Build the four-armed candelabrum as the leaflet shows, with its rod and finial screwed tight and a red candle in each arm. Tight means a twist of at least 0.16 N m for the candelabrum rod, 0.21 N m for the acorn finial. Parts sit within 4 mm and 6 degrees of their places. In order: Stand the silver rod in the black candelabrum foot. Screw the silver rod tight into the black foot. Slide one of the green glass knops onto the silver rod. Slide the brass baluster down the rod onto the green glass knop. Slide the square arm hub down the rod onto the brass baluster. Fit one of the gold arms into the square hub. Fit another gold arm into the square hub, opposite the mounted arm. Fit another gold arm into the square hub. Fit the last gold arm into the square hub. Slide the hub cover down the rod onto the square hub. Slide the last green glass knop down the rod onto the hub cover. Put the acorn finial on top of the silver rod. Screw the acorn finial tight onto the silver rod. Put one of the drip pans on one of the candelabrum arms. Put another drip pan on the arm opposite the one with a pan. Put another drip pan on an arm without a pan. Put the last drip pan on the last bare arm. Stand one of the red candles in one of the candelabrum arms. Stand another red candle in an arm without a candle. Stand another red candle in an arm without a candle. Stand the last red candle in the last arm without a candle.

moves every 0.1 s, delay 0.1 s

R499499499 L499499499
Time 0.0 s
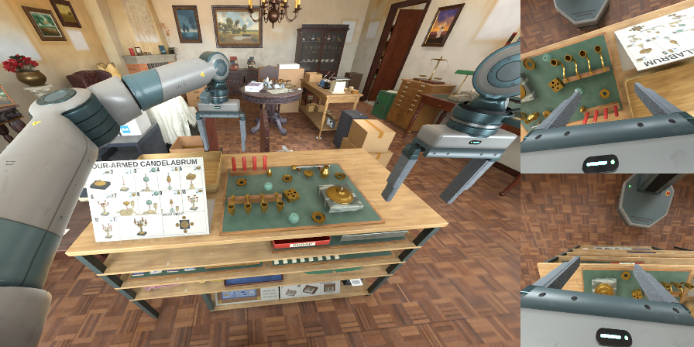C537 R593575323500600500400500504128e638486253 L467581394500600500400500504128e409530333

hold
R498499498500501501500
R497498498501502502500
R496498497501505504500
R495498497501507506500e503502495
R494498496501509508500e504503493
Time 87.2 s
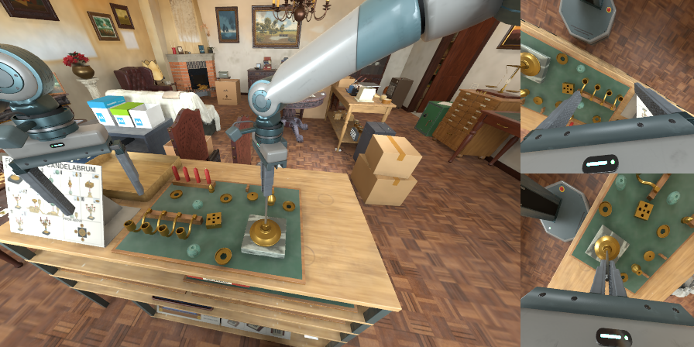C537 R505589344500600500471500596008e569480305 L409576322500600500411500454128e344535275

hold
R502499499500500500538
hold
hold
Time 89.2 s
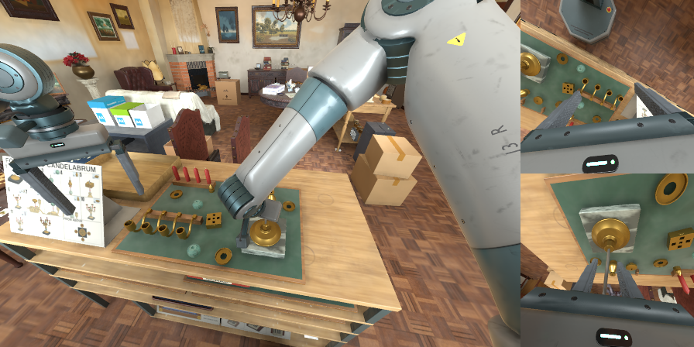C537 R505616345520582554406501534046e547495316 L409576322500600500411500454128e344535275

R500536498e520556530
R500526498
R501515498501499500500
R501506499
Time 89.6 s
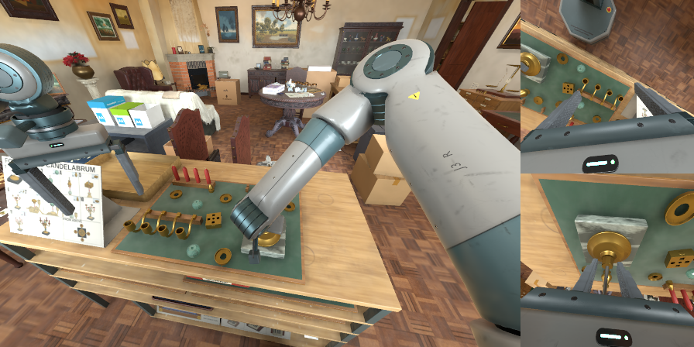C537 R505628345514582555403500524046e554514327 L409576322500600500411500454128e344535274

R501501499
hold
hold
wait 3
R502499499
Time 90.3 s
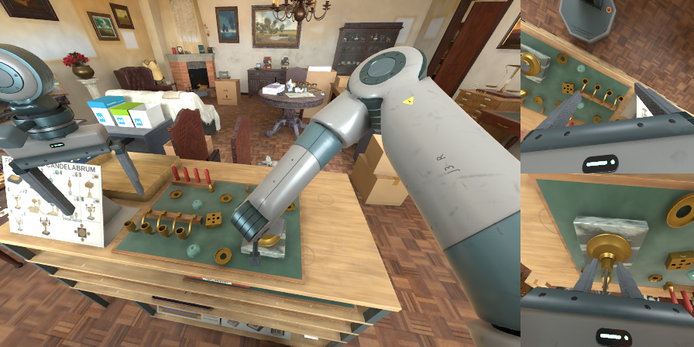C537 R505629345514582556403500523046e554516328 L409576322500600500411500454128e344535274

hold
hold
R501499499
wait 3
R501495499
R501478499
R501458499e512467486
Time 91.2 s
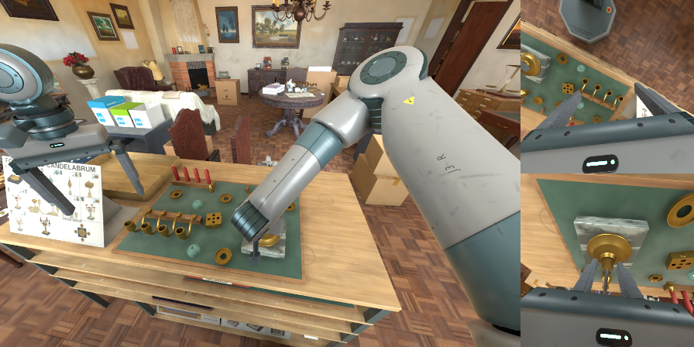C537 R505629345514582556403500523046e554515328 L409576322500600500411500454128e344535274

R500443499e516455479
R500437499e519452475
R501436499e521455474
R501436499e521457473
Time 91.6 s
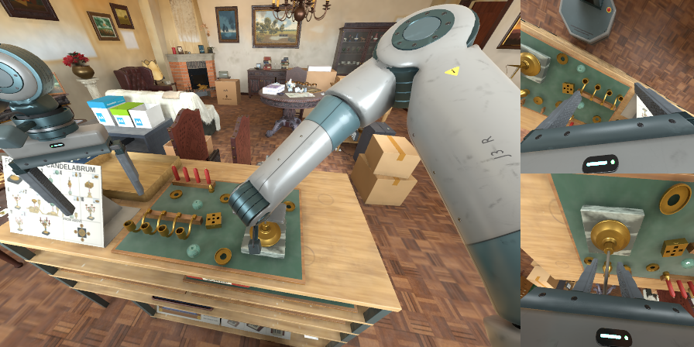C537 R505614345514582556403500523046e559503322 L409576322500600500411500454128e344535274

R501435499e521460472
R501439499e520465473
R501456498
R501476499
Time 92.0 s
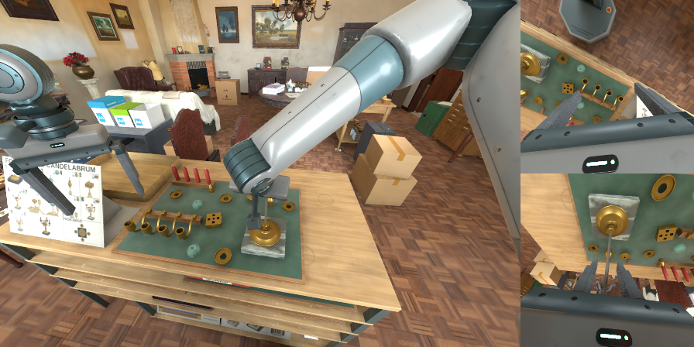C537 R505593345513582556403500523046e566489313 L409576322500600500411500454128e344535274

hold
hold
hold
hold
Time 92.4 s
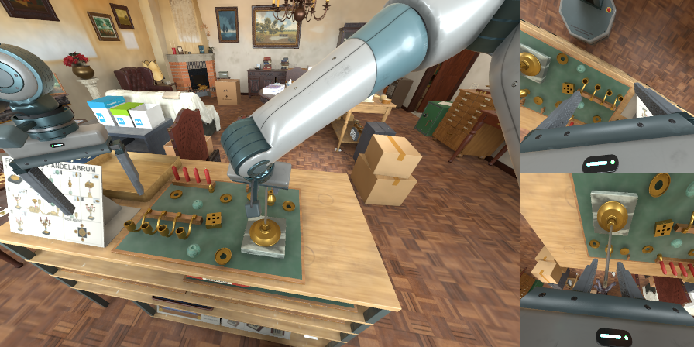C537 R505587345514582556403500523046e568486310 L409576322500600500411500454128e344535275

R501515499500486500500
R500532499500471500500
R500549499500461500500e542539524
R500556499500459501500e543547525
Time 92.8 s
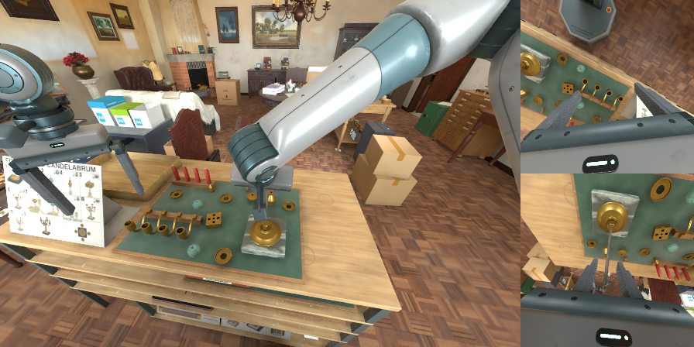C537 R505591346507582557401501511046e572489312 L409576322500600500411500454128e344535275

R500562498500460501500e542554525
R499565496500463500500
R499561495500470500500
R500553496500478500500
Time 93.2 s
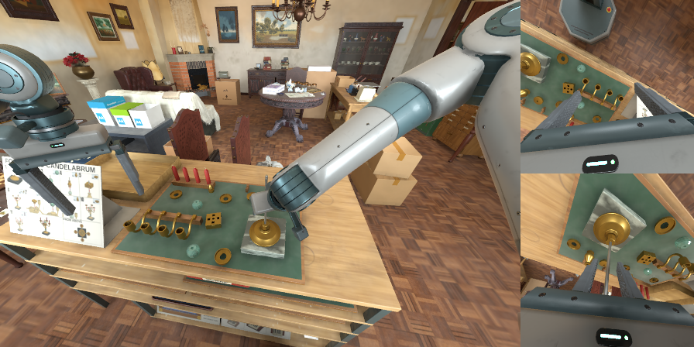C537 R504611346481582554406500466046e585505320 L408576322500600500411500454128e343535274

R501542497500487501500
R501532498e505532510
R501520499e501520507
R500509499500500500500
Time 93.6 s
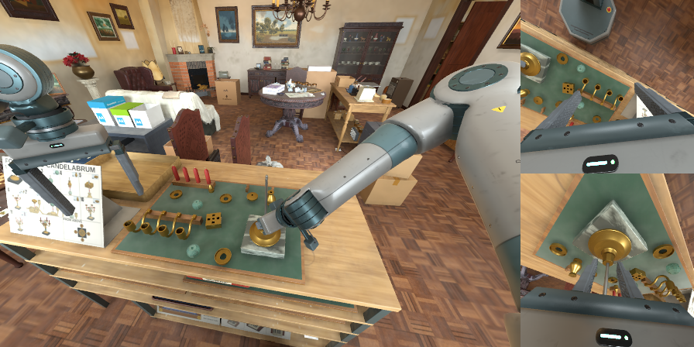C537 R504627345470582549415500448046e591521325 L408576322500600500411500454128e343535274

hold
R501500499
hold
hold
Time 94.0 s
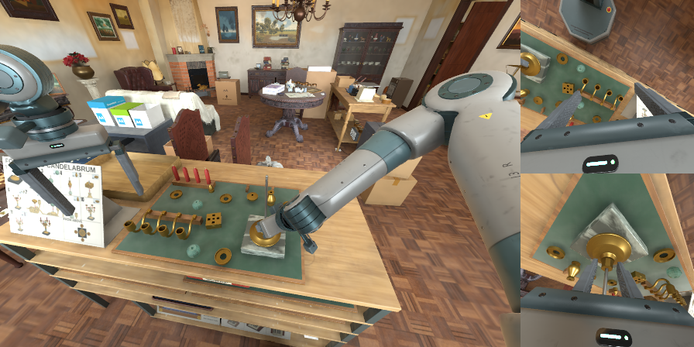C537 R504630345470582549415500448046e591523326 L408577322500600500411500454128e344535274

R501499499500500500460
R501499499500500500460
R501499499500500500460
R501499499500500500490
R501499500500504500490
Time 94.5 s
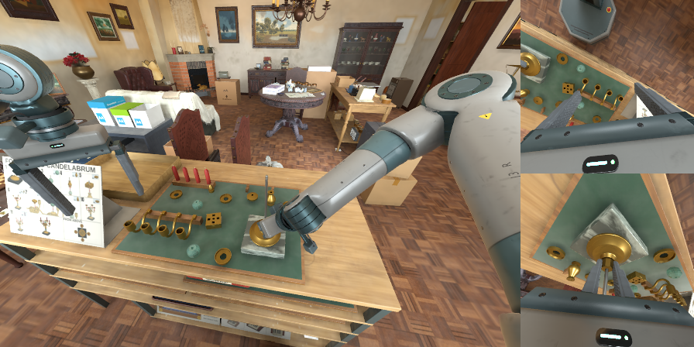C537 R504630345470582549415500448026e590523326 L408577322500600500411500454128e344535274

R501499500500512500490
R502499500500519500500
R502499500500524500500e470507509
R502499500500526500500
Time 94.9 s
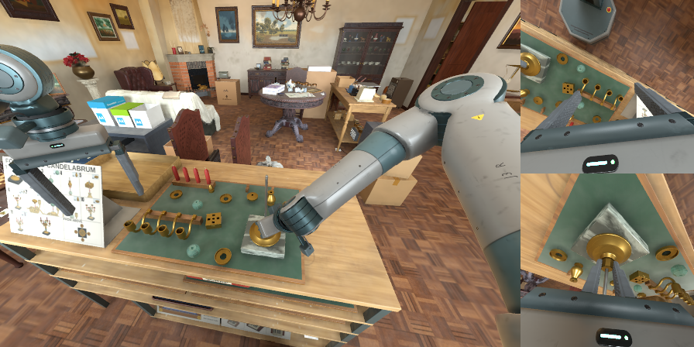C537 R504630345475582551410500456026e587524328 L408577322500600500411500454128e343535274

R502499500501526500500
R502499500501526500500
R502499499501527500500e466506508
R502499499501523500500
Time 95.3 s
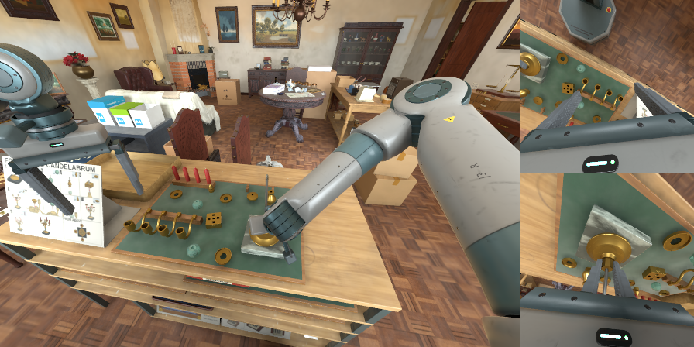C537 R505629345490582556402500482027e578526330 L408576322500600500411500454128e344535274

R502499498500516500500
hold
hold
hold
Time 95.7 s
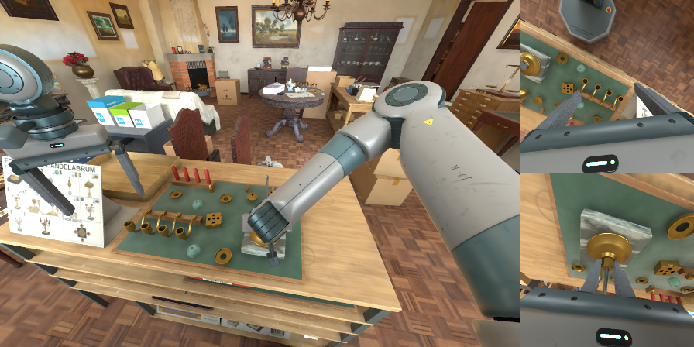C537 R505629345501582557400500501028e571528331 L409577322500600500411500454128e344535274

hold
R501499497500502500519
hold
hold
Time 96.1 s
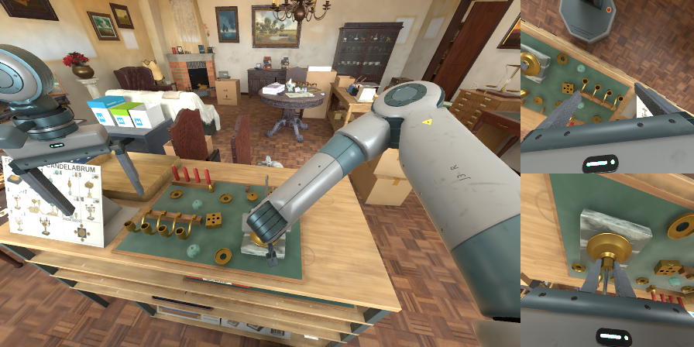C537 R505629345501582557400500502043e570528332 L409576322500600500411500454128e344535274

hold
hold
hold
R501491485 L507512514496496496460
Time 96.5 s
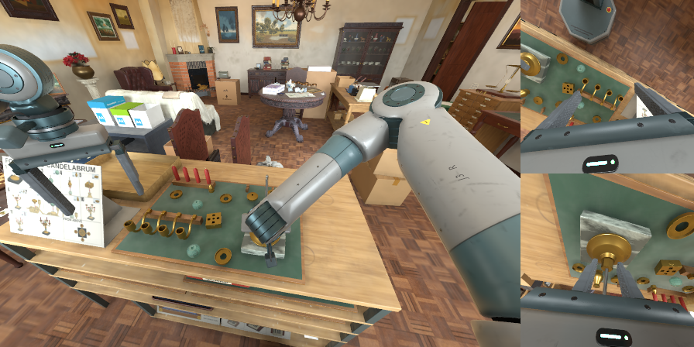C537 R505629345502582557400501503047e570528332 L409577322500600500411500454128e344535274

R502483472e493487497 L513526529492492492460
R508476464499501501500e498480494 L518538541488489489460
R519475467496503501500 L519542545487488488477
R535473473493505501500 L520543546487488487500
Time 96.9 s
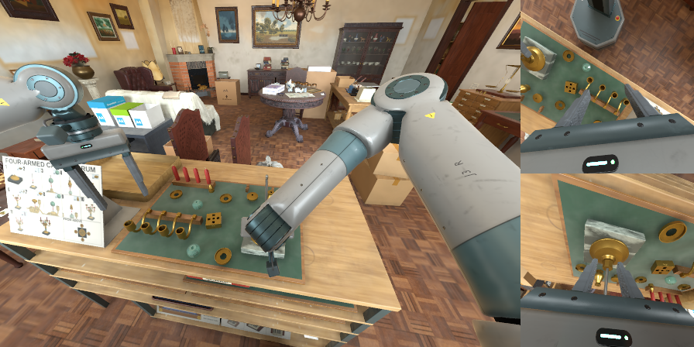C537 R506624337502582557400500504047e568524331 L412585331509599490416503446068e346537280

R550471480491508501500 L521543546488488487500e518515535
R559470484490509501500 L521543547488488488500
R562470485489510502500e578474467 L520543547488488488500
R562470485488510502500e580476460 L519543547488488488500
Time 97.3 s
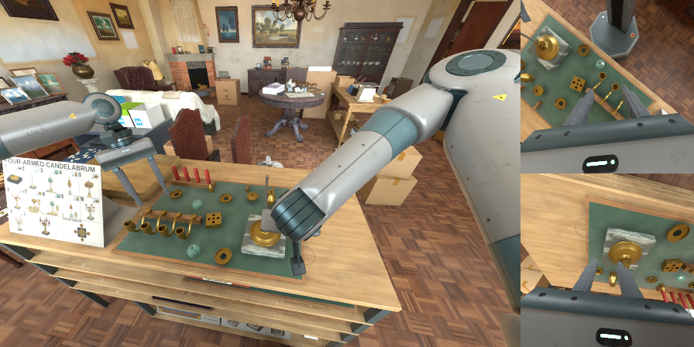C537 R521615330505587549401499512047e584516325 L419599347525594477424505435065e351542291

R561470485488510502500e580479454 L519543547488487487500
R561470486488510502500e579485449 L519543547488487487500
R561470486489509502500e577491445 L520543547488487487500
R561470486489509503500e573499441 L520542547488488488500
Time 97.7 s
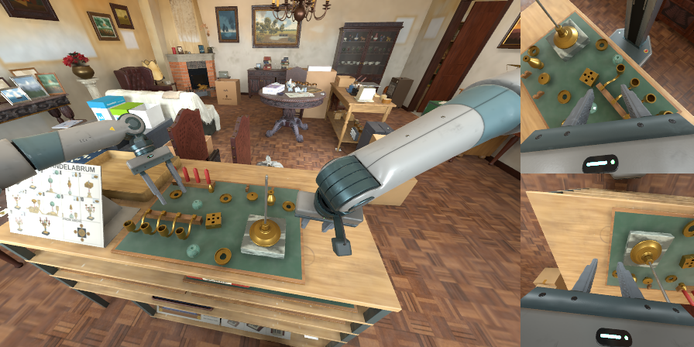C537 R541605326508593536403499523047e610508311 L424614362542585468435504424065e360550304

R561470485489510503500e568504439 L520543545488488488500
R561470486489510503500e564510438 L517542538490490490500
R561470486489510504500e558514437 L514540529493492492500
R560469486489510504500 L509528517
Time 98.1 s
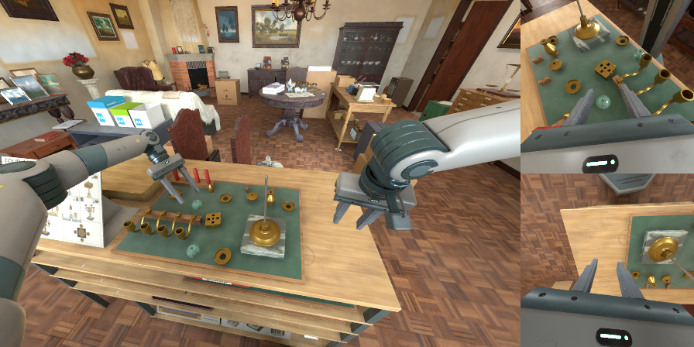C537 R561595322507597524406499533047e634508291 L430628377557573463445500417065e374562317

R560469485489510504500 L505515508499497498500
R560469485489510504500
R560469485490510504500
R560469486490510504500
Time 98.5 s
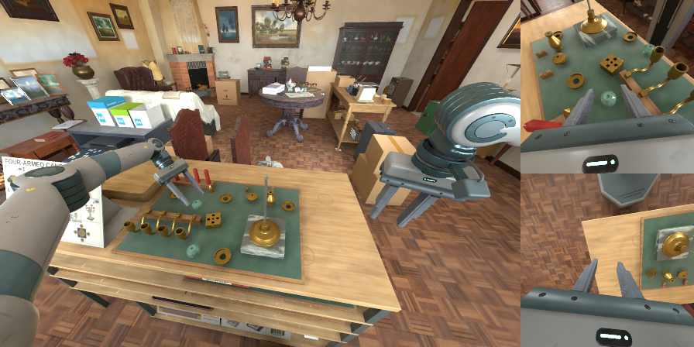C537 R580586317504599511410498544047e650515270 L431634380561570463448500415065e381568322

R557471487490509503500 L500499499
R541479490492506502500
hold
hold
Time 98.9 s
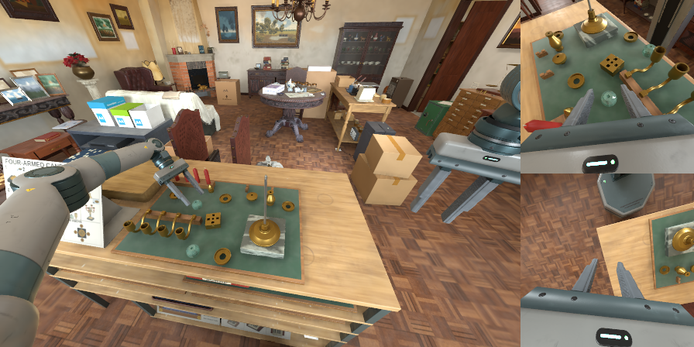C537 R597577314499600501414499552047e658524257 L431634380561571463448500415065e380568322

R501498499 L499499499
hold
hold
hold
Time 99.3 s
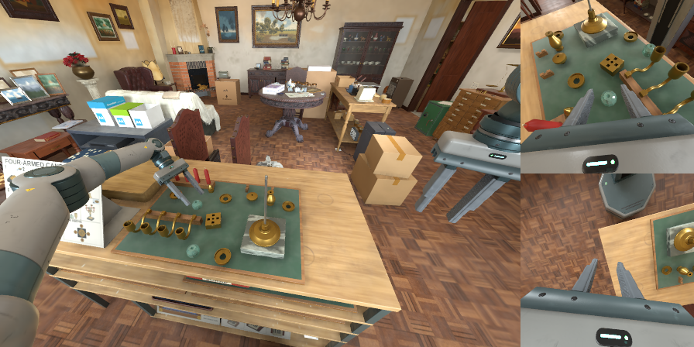C537 R598577314500600500415500552047e659524256 L431634380561571463448500415065e381568322

hold
hold
R499499499
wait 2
L500512499
L500525499
L500532499
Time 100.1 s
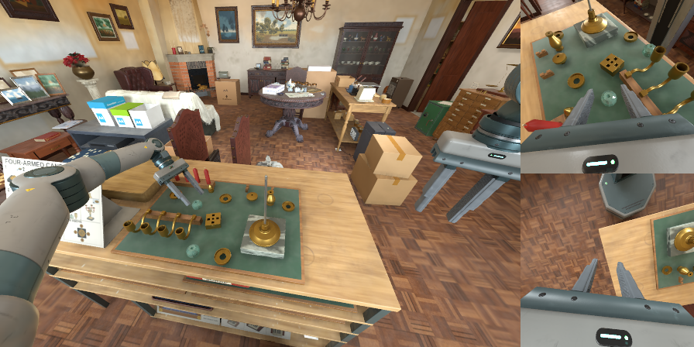C537 R598577314500600500415500552047e659524256 L431634380561571463448500415065e381568322

L500528499
L499517499
L499508498
hold
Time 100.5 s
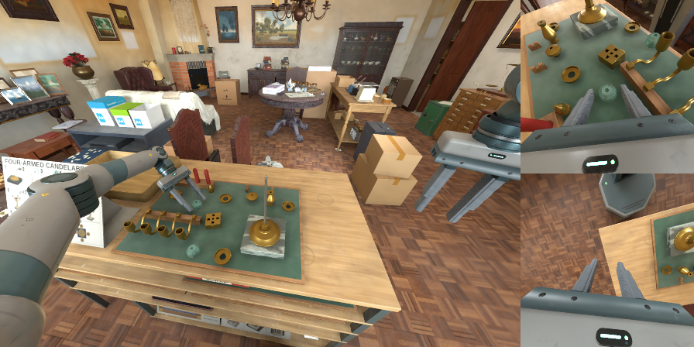C537 R598577314500600500415500552047e659524256 L431644380561570463448500415065e384573323

L500500499500500500472
hold
L500499499
hold
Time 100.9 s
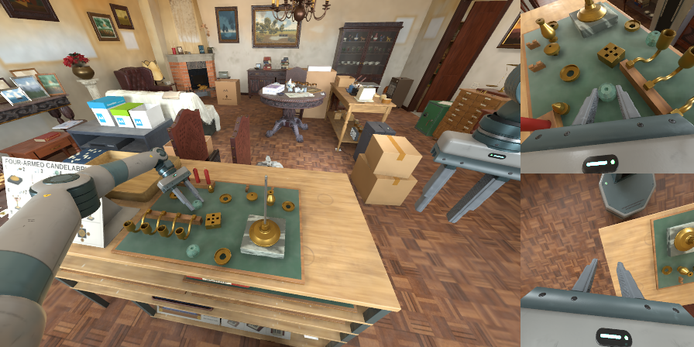C537 R598577314500600500415500552047e659524256 L431644381561570463448500415042e384574323

hold
L500499498500500500493
L500499498500500500504
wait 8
L503484497500501500500
L508469494500503500500
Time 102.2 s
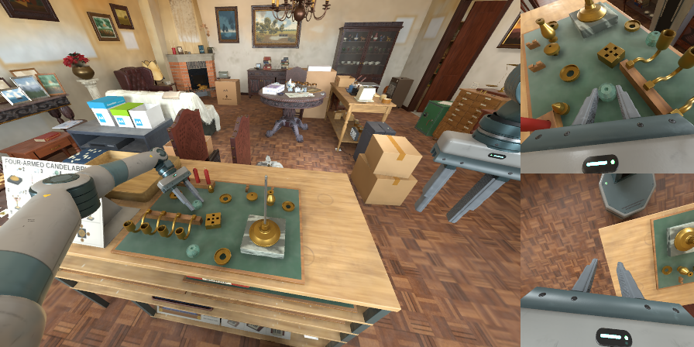C537 R598577314500600500415500552047e659524256 L431644380561570463448500415042e384574323

L519454489501507500500
L528448483500510500500
L536445479500512500500
L539444478499513500500e508470507
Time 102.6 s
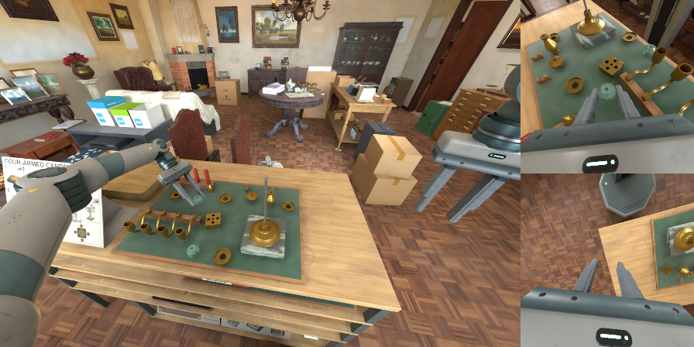C537 R598577314500600500415500552047e659524256 L436633378558571460443500418042e381568322

L540444478500513499500
L539444478499513499500
L539445478499513499500
L539445478499513499500
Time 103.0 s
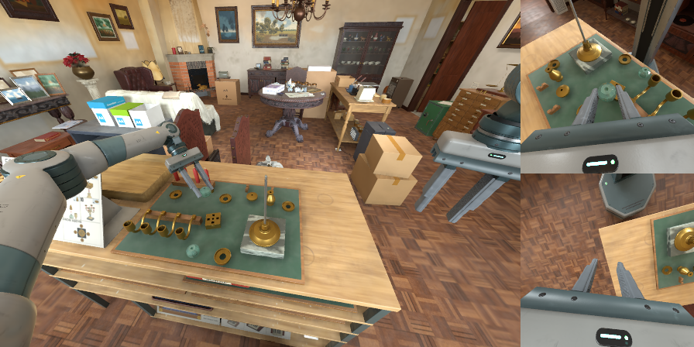C537 R598577314500600500415500552047e659524256 L449615371551571452432500427042e383558324

L539445478500514499500
L538445478500514500500e528472514
L538445478500513500500e530472514
Re499496500 L538444478500513500500e533470513
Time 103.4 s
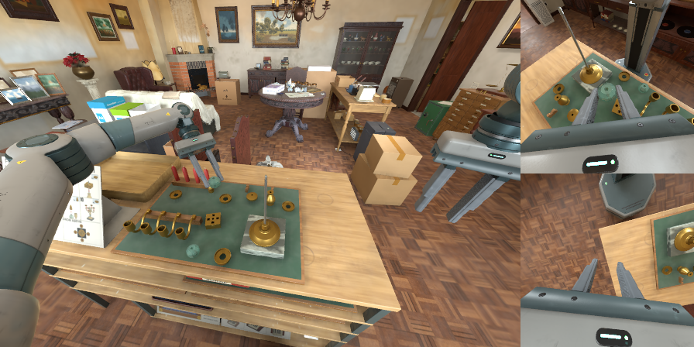C537 R598577314500600500415500552047e659524256 L462597364544571444421500439042e389549328

L539444478500513499500e534473512
L539444478499513499500e539471512
L541447476499514499500
L544452475499514500500
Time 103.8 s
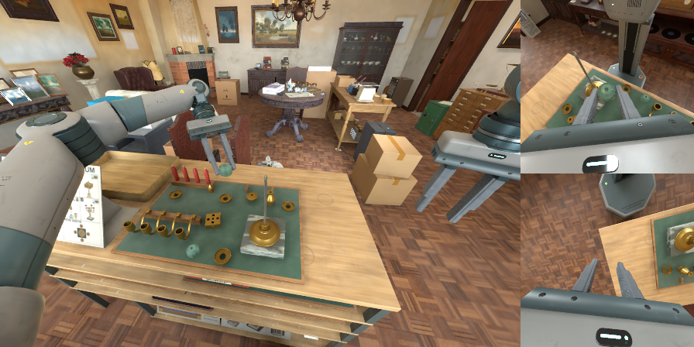C537 R598577314500600500415500552047e658523256 L475579357535571439413500451042e399539331

L547462474500514500500
L548473473500513500500
L549486473500512499500
L546495474500511499500e543496508
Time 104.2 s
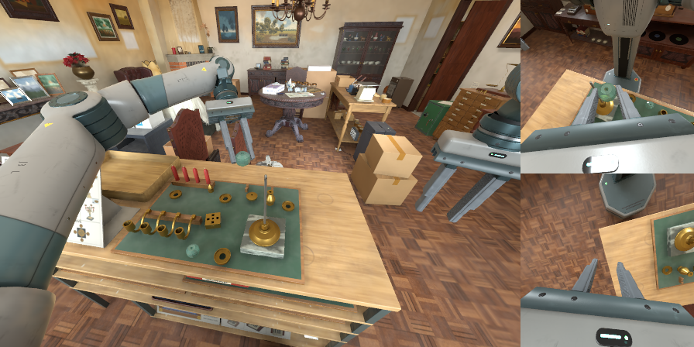C537 R598576314500600500415500552047e658523256 L488566351526571434407500464042e414531335

L535505480500508499500e534500507
L521512487500505500500
L508511493
L501507497
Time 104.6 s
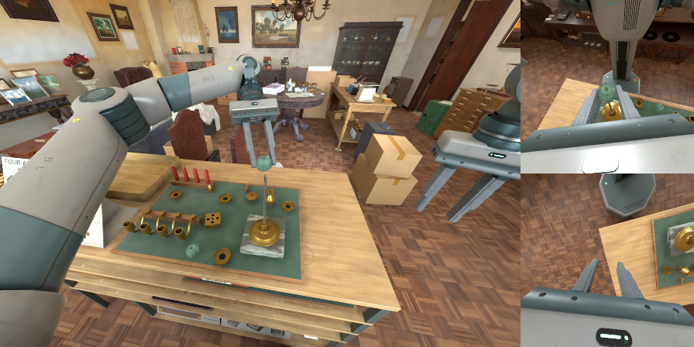C537 R598576314500600500415500552047e658523256 L502565343517571431403500476042e425531337

hold
L499500499
hold
hold
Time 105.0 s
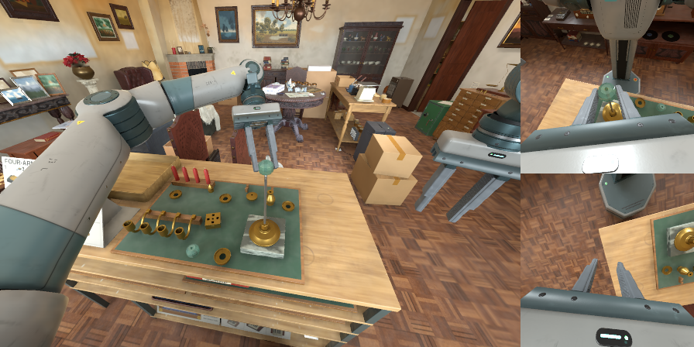C537 R598576314500600500415500552047e658523256 L504568342517571431403500476042e425532337

L499501499
L499503499499500500500
L499505499
L499505499
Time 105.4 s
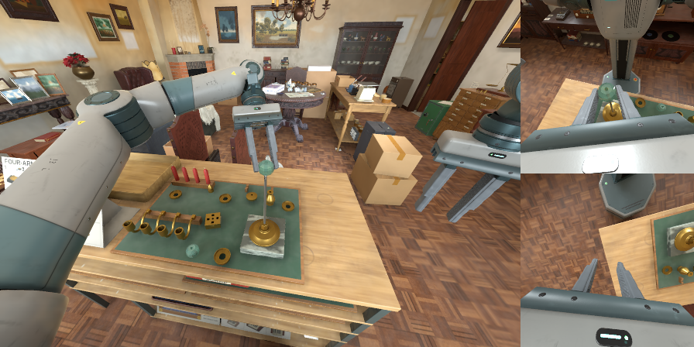C537 R598576314500600500415500552047e658523256 L504568342517570431403500476042e425532337

L499506499
L498506499
hold
hold
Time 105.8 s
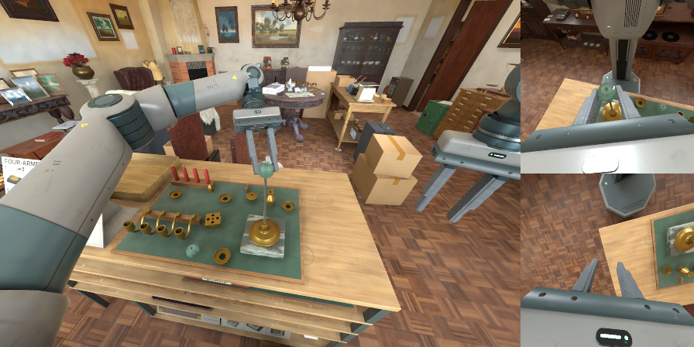C537 R598576314500600500415500552047e658523256 L504570342517570430403500476042e425534337

L499500499
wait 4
L498499499
hold
hold
L498511498
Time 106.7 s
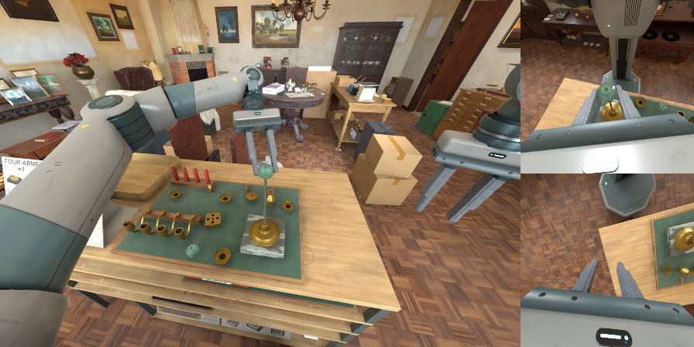C537 R598576314500600500415500552047e658523256 L504571343517570431403500476042e425534338

L498523498
L498533498
L498535499e498521503
L499536499e500519503
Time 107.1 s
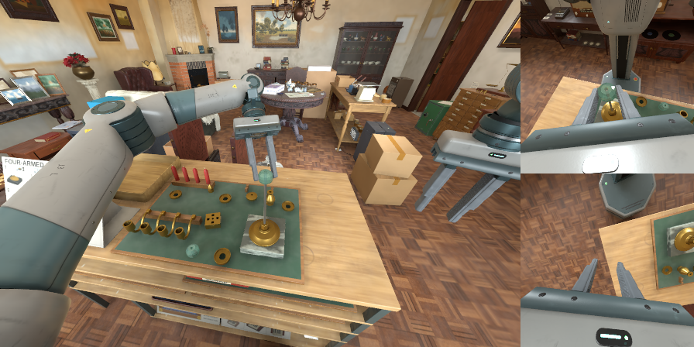C537 R598576314500600500415500552047e658523256 L504577342517570430403500476042e424538338

L499536499e501519503
L499536499e500520502
L498536499e500520502
L498536499
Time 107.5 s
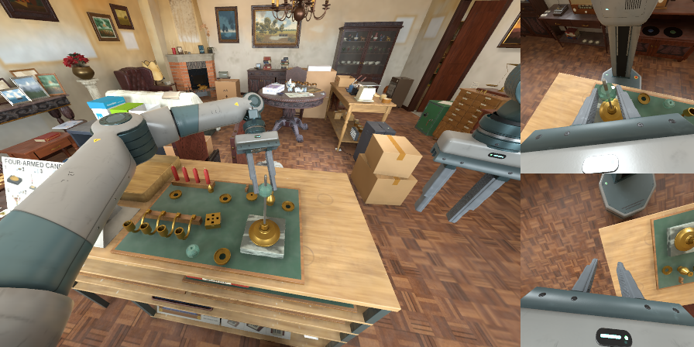C537 R598577314500600500415500552047e658523256 L504589342517570430403500476042e423544339

L499536499
L499536499
L499536499
L499536499
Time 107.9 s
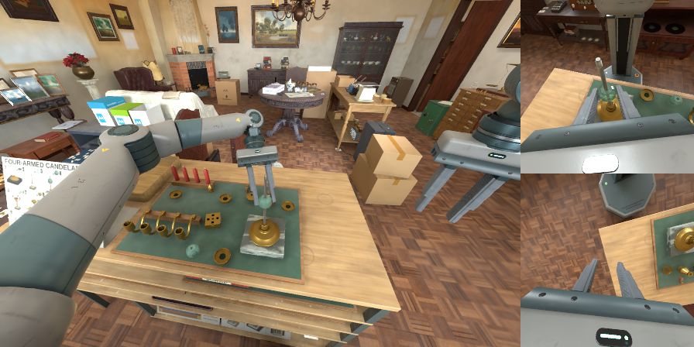C537 R598577314500600500415500552047e658523256 L504602342517570430403500477042e423551339

L499536499
L499536499e504519500
L499535499
L499529499
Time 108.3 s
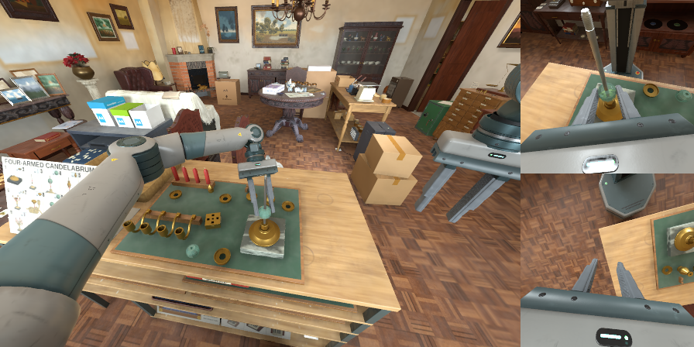C537 R598577314500600500415500552047e658523256 L504613342517570430403500477042e423558339

L498522499
L499512499
hold
hold
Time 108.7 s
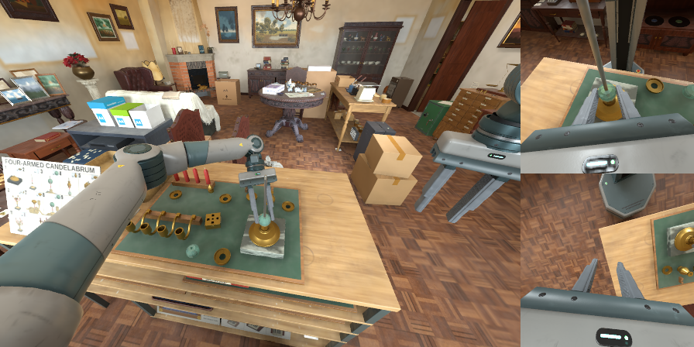C537 R598577314500600500415500552047e658523256 L504622342517570430403500476042e424563339

hold
hold
L499501499500500500514
L499501499500500500512
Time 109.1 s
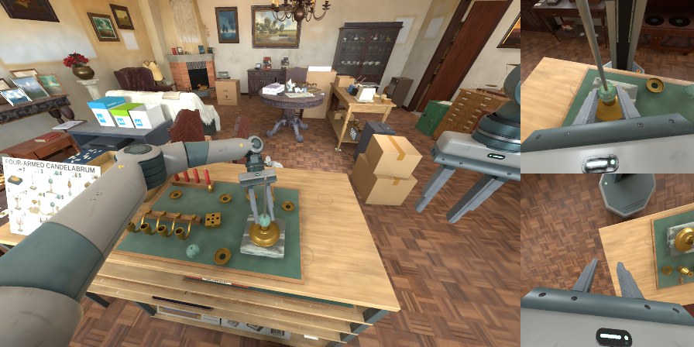C537 R598577314500600500415500552047e658523256 L504623343517570430403500476042e424563340

hold
hold
L499498499
hold
hold
